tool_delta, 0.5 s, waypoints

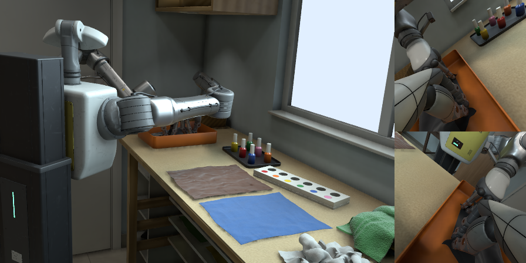R -4 491 1819, 0 100 0, -90 0 -45, 0, tips 17 40 136, 25 53 135, 7 55 137, -12 52 131. L -98 492 1765, 0 100 0, -89 0 -45, 0, tips 17 -42 135, 26 -55 136, 6 -54 137, -11 -51 132. Base. Camera 517, 1 25 97, 100 -5 0

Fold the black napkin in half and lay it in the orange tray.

R498500465500500500500t502520494i498492496m499492496r500500500 L497501465t502482493i497508497m499507497r500499500 B500500500
